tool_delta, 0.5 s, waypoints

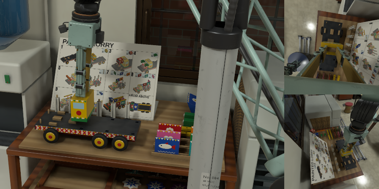R -182 556 1327, -6 100 1, 14 0 99, 39. Camera 756, 2 40 92, 100 -4 0

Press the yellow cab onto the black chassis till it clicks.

R529491507500502502492
